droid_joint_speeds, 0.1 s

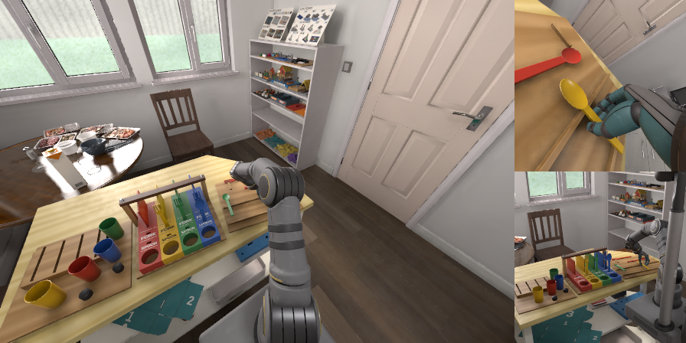R joints 34 43 23 87 122 -71 -66, 474 -235 25, -10 2 -99, -22 -98 0, 14, tips 14 28 105, 18 55 106, 4 54 106. Torso joints 477. Base. Head -33 39. Camera 11 111 660, 65 -43 -63, -55 -83 0

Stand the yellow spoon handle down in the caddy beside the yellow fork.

[0.00, 0.00, 0.00, 0.00, 0.00, 0.00, 0.00, 0.89, 0.000, 0.000, 0.000, 0.006, -0.011, 0.000, 0.000, 0.000, 0.000, 0.000, 0.000, 0.000, 0.00, 0.00, 0.00]
